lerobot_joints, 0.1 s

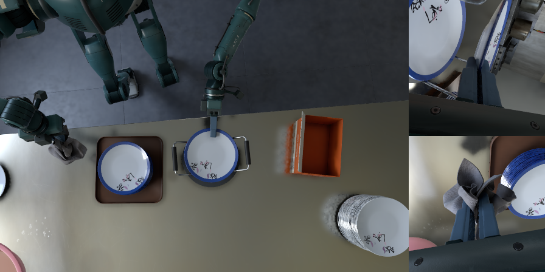R joints 111 48 -91 105 -82 96 -119, 465 -212 1030, 18 -2 -98, 8 100 -1, 7. L joints 61 69 -72 114 26 -30 -33, 575 254 929, 87 -30 -38, 36 -13 92, 3. Torso joints 319. Base. Camera 716 199 2000, -13 2 -99, 29 96 -2
{"right_j1.pos": 111.3, "right_j2.pos": 48.1, "right_j3.pos": -91.0, "right_j4.pos": 104.7, "right_j5.pos": -81.6, "right_j6.pos": 96.3, "right_j7.pos": -119.0, "right_grip.pos": 6, "left_j1.pos": 60.8, "left_j2.pos": 68.9, "left_j3.pos": -72.1, "left_j4.pos": 114.2, "left_j5.pos": 25.8, "left_j6.pos": -30.2, "left_j7.pos": -33.2, "left_grip.pos": 3, "t1.pos": 318.6, "forward.pos": 0.0, "left.pos": 0.0, "turn_left.pos": 0.0}

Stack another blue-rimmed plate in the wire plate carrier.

{"right_j1.pos": 111.3, "right_j2.pos": 48.2, "right_j3.pos": -91.0, "right_j4.pos": 104.7, "right_j5.pos": -81.7, "right_j6.pos": 96.2, "right_j7.pos": -118.9, "right_grip.pos": 5, "left_j1.pos": 57.6, "left_j2.pos": 67.2, "left_j3.pos": -73.6, "left_j4.pos": 111.6, "left_j5.pos": 20.9, "left_j6.pos": -28.5, "left_j7.pos": -30.3, "left_grip.pos": 0, "t1.pos": 319.2, "forward.pos": 0.0, "left.pos": 0.2, "turn_left.pos": 0.0}
